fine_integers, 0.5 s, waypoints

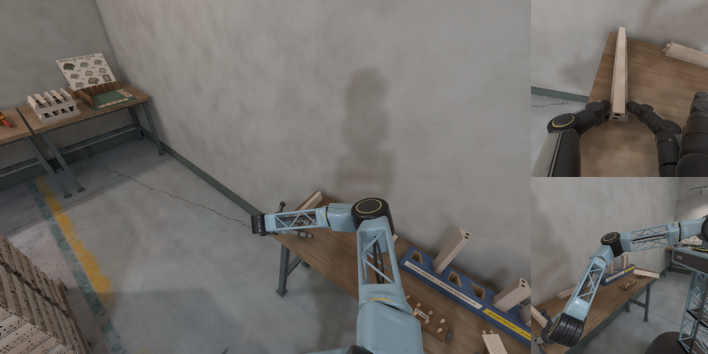R 837 -60 27, 46 -67 -58, -73 -66 19, 23, tips 0 -26 176, 30 121 161, 0 21 178, -30 121 160. Base. Camera 25 192 1019, 76 -10 -64, -13 -99 0
83731,-5961,2677,22436,-8621,10254,2343,0,-2558,17558,3034,12077,16058,0,2115,17793,-3034,12124,16010,0,0,0

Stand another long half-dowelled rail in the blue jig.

83928,-6048,4271,22920,-8741,9657,771,0,-1659,17258,3034,10834,17028,0,715,17293,-3034,10578,17069,0,-2,-3
